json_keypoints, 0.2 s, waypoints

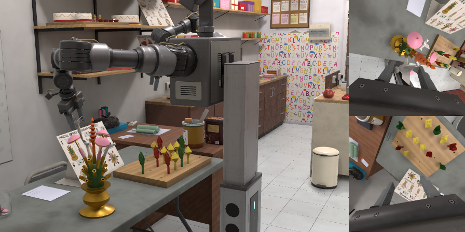R 536 -343 500, 29 -16 -94, -71 62 -32, 68. L 459 369 429, 7 -38 -92, 8 -92 38, 57. Base. Camera -700 1615 769, 48 -86 -19, -87 -49 -2
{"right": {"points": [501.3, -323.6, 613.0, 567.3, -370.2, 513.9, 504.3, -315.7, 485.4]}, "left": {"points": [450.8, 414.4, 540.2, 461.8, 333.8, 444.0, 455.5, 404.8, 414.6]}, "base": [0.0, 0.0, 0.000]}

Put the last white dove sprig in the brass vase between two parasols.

{"right": {"points": [501.7, -322.1, 612.8, 567.7, -369.6, 514.1, 504.8, -315.2, 485.2]}, "left": {"points": [445.3, 398.2, 471.6, 455.8, 321.8, 373.6, 449.5, 383.9, 347.8]}}
